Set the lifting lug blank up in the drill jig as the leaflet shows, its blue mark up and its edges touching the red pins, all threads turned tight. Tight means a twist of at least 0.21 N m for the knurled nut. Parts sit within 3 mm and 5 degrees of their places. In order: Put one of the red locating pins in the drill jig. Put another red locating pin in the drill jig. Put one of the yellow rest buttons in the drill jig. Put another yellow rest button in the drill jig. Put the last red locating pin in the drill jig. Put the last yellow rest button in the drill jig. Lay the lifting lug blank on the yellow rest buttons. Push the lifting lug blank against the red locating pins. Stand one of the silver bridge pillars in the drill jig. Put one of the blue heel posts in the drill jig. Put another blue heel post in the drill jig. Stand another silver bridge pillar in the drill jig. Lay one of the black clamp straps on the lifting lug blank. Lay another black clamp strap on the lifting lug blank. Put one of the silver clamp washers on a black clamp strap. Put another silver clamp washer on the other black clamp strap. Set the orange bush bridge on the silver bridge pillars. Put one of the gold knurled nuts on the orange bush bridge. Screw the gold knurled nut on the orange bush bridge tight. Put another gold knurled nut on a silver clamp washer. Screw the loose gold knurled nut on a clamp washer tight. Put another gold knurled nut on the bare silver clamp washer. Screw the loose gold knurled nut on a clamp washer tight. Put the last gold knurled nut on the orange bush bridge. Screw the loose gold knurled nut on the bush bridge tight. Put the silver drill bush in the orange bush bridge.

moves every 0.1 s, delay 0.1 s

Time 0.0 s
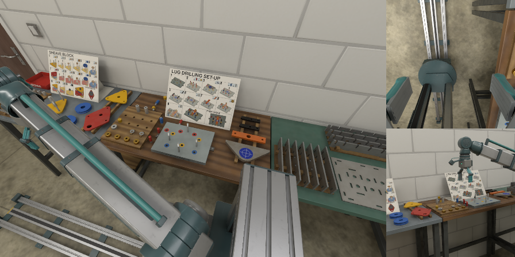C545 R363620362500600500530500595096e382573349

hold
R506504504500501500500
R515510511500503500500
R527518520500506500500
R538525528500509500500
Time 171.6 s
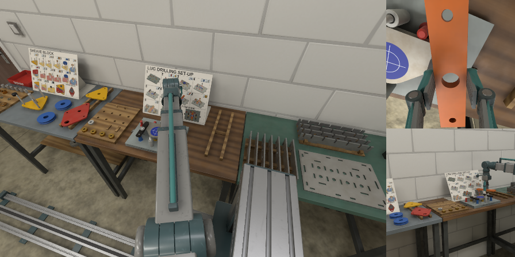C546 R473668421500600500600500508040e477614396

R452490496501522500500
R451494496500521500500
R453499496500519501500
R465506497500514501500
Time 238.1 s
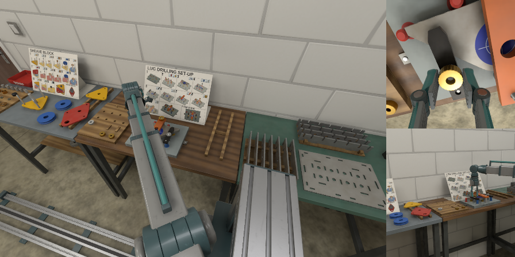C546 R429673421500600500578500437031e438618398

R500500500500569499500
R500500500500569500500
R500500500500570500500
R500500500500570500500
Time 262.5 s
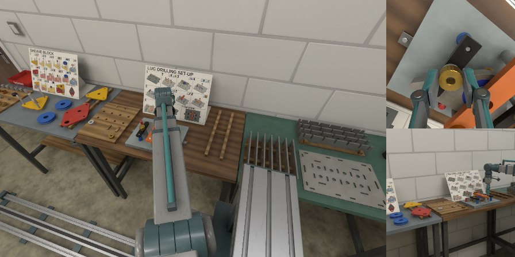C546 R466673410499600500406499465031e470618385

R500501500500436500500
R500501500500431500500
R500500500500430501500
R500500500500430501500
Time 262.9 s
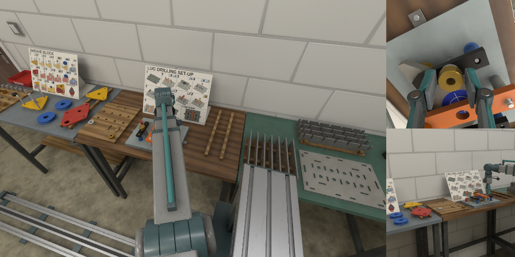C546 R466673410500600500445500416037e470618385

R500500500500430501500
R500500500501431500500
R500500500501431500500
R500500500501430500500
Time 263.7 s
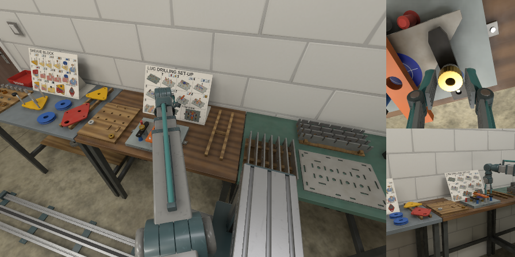C546 R466673410500600500593500464037e470618385

R500500500500430501500
R500500500500430500500
R500500500501430500500
R500500500501431500500
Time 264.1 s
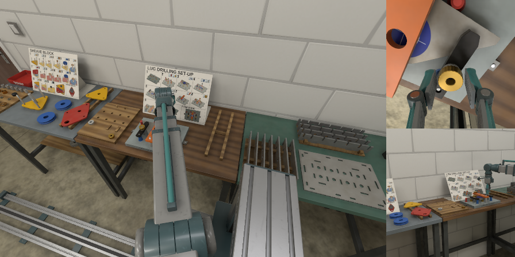C546 R466673410499600499594501535037e471618385

R500500500501431500500
R500500500500430500500
R500500500500430500500
R500500500500430500500
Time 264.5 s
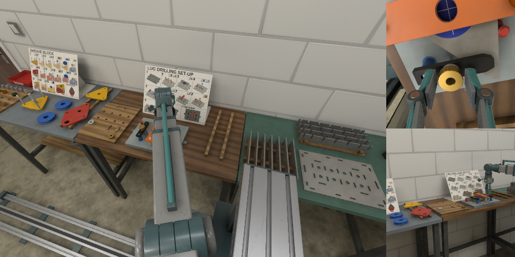C546 R466673410500600500527500596037e470618385

R500500500500431501500
R500500500500431501500
R500500500501430501500
R500500500501430500500
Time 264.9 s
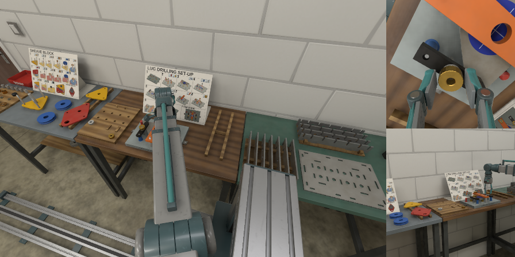C546 R466673410499600499447500585037e471618386

R500500500501430500500
R500500500500438500487
R500500500500477500500
R500500500500521500500
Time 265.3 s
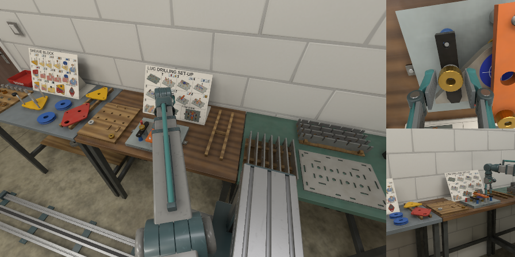C546 R466673410500600500404500529037e470618385

R500500500500554500500
R500500500500566500500
R500500500500569500500
R500500500499570500500
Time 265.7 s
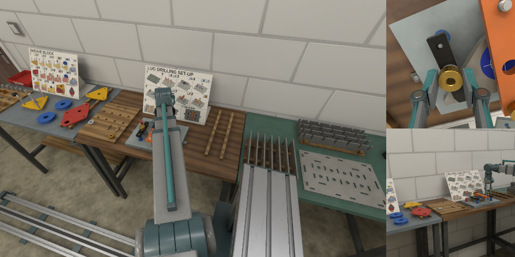C546 R466673410499600500431500572031e471618385

R500500500499570500490
R500500500499570500500
R500500500499570499500
R500500500499570499500
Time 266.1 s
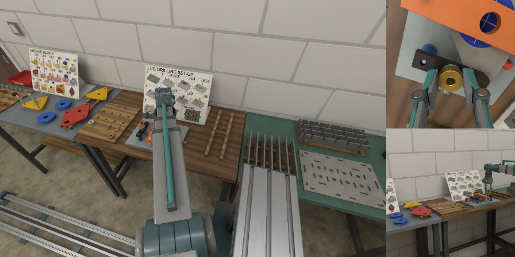C546 R466673410499600500497500600031e471618385

R500500500499569500500
R500500500499569500500
R500500500499570500500
R500500500499570500500
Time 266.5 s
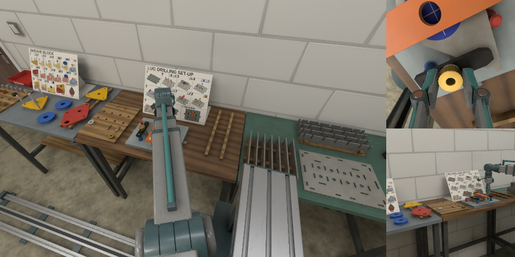C546 R466673410500600500579500562031e470618385

R500500500499570500500
R500500500500569500500
R500500500500570500500
R500500500500570500500
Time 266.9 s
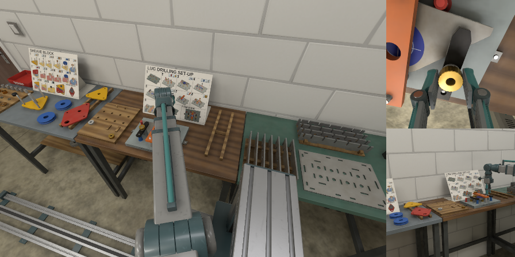C546 R466673410500600500600500493031e470618385

R500500500500570500500
R500500500500569500500
R500500500500569500500
R500500500499570500500
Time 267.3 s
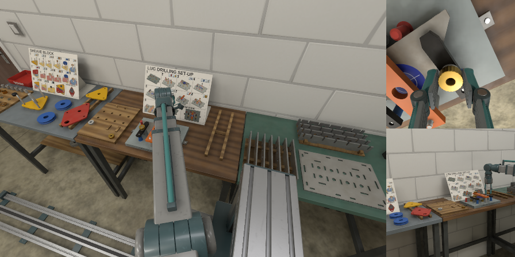C546 R466673410500600500562500421031e470618385

R500500500499570500500
R500500500499570500500
R500500500499570500500
R500500500499570500500
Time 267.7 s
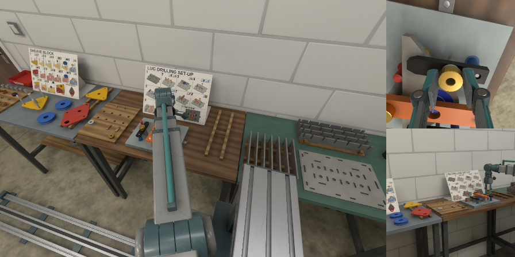C546 R466673410499600500483500401031e471618385

R500500500499570500500
R500500500499566500500
R500500500499546500500
R500500500500524500500
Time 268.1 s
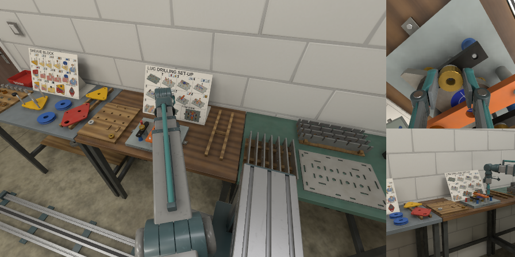C546 R466673410499600500416499446031e471618385

R500500500500508500500
hold
hold
R500500500500477500510
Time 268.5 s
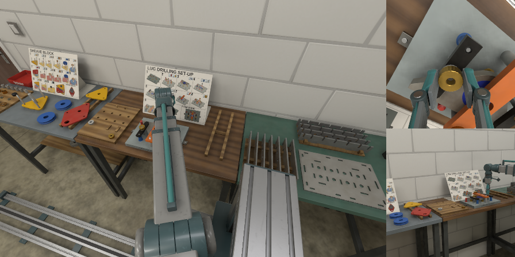C546 R466673410499600500406499465031e471618385

R500500500500454500506
R500500500500436500500
R500500500500432500500
R500500500500430501500
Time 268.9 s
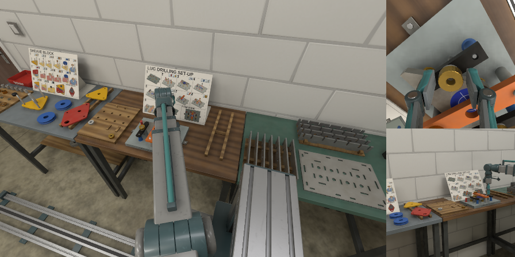C546 R466673410500600500429500429038e470618385

R500500500500430501500
R500500500500430501500
R500500500501431500500
R500500500501431500500
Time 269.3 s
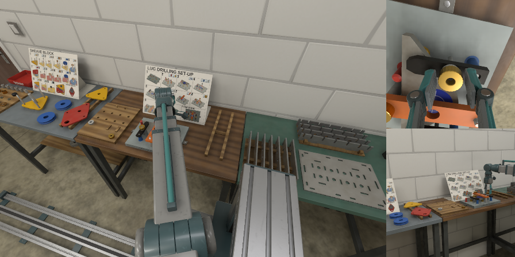C546 R466673410499600499515499401037e471618385

R500500500501430500500
R500499500500430500500
R500499500500430500500
R500500500500431500500
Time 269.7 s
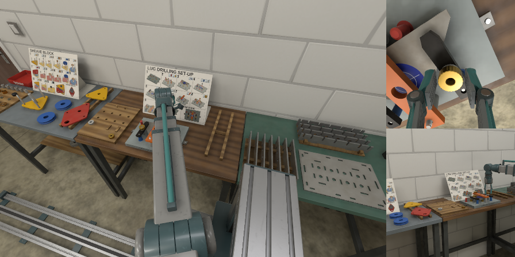C546 R466673410500600500584500445037e470618385

R500500500500431501500
R500500500500430501500
R500500500500430500500
R500500500501430500500
